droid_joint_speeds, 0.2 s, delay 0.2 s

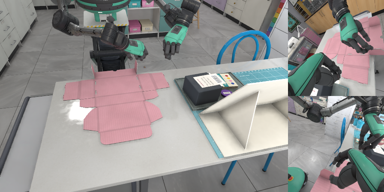R joints 71 -1 -48 55 87 -89 -41, 492 118 850, -42 7 -91, -3 100 9, 31, tips 14 24 124, 24 69 125, 6 70 126, -10 40 66, -21 39 60. L joints 47 38 -13 94 66 -90 -29, 571 253 885, -1 -1 -100, -65 76 0, 0, tips 14 -41 124, 24 -49 125, 6 -50 125, -10 -41 60, -21 -40 55. Torso joints 190. Base. Camera 1272 -10 1284, -74 16 -65, 20 98 2

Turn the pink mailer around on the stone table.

[-0.17, 0.03, -0.05, 0.08, -0.07, 0.12, -0.03, 0.81, -0.002, 0.007, 0.000, 0.000, -0.015, 0.000, 0.000, -0.013, 0.001, 0.000, 0.000, 0.000, 0.000, 0.000, 0.000, 0.00, 0.00, 0.00, 0.00, 0.00, 0.00, 0.00, 1.00, 0.000, 0.000, 0.000, 0.000, 0.000, 0.000, 0.000, 0.000, 0.000, 0.000, 0.000, 0.000, 0.000, 0.000, 0.000, 0.000, 0.000, 0.000, 0.00]
